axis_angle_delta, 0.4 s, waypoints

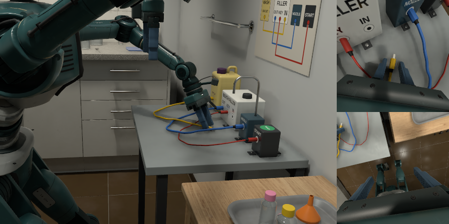R 336 -107 328, 0 0 -100, 0 -100 0, 110. L 588 186 24, 36 -32 -88, -65 -76 0, 33. Base. Camera 229 -967 452, 17 94 -31, 98 -17 4

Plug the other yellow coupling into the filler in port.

right position: 0.0 0.0 0.0
left position: 0.0 0.0 -0.6; rotation: -1.00 0.09 -0.04 0.2
base: 0.0 0.0 0.0
